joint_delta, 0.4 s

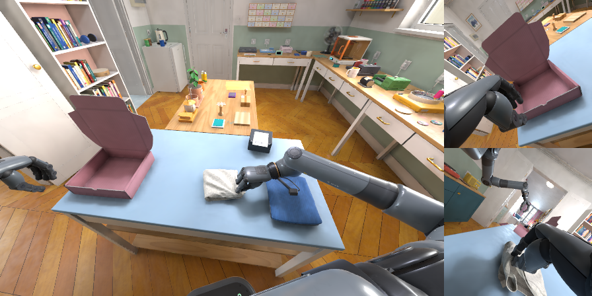R joints 0 73 -17 120 133 -48 -78, 423 -166 58, 9 52 -85, 15 84 53, 0, tips 15 38 124, 24 51 125, 6 45 63, -14 43 56. L joints -1 55 22 119 64 -80 3, 517 442 194, 10 -3 -99, -98 19 -10, 21, tips 17 -28 124, 25 -65 124, 6 -65 125, -14 -66 121. Torso joints 578. Base. Head -14 43. Camera 130 -20 578, 71 -18 -68, -25 -97 0

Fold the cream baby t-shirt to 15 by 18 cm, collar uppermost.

R491492494496494500488500t503516495i499485494m500499500r500500500 L500500500500500500500501t500501500i500500500m500500500r501500500 E501500
